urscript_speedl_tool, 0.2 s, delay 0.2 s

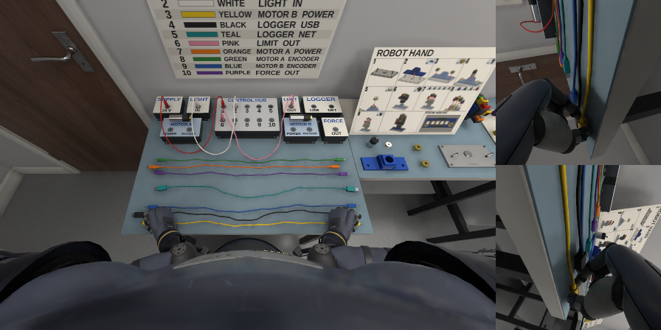R 331 655 125, 82 58 2, 0 -4 100, 1, tips 14 36 124, 16 59 126, 6 44 67, -10 41 59, -21 40 53. L -311 656 126, -82 57 1, 1 4 -100, 0, tips 14 -37 124, 15 -60 126, 7 -44 67, -10 -40 59, -21 -40 54. Base. Head 0 63. Camera 667, 0 89 45, 100 0 0

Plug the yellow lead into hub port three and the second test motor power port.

speedl(in_tool([-0.033, 0.016, -0.044, 0.00, 0.00, 0.00]), a=5) # right
rq_move(255) # right
set_thumb([0.000, 0.000, 0.000]) # right
set_index([-0.004, -0.001, 0.000]) # right
set_middle([0.000, 0.006, -0.008]) # right
set_ring([0.000, 0.000, 0.000]) # right
set_little([0.000, 0.000, 0.000]) # right
speedl(in_tool([-0.038, -0.014, -0.053, 0.01, 0.04, -0.01]), a=5) # left
rq_move(255) # left
set_thumb([0.000, -0.004, 0.000]) # left
set_index([0.001, -0.002, 0.004]) # left
set_middle([0.000, -0.005, -0.006]) # left
set_ring([0.000, -0.003, -0.007]) # left
set_little([0.000, 0.000, 0.000]) # left
set_base([0.000, 0.000, 0.00])
set_head([0.00, 0.00])
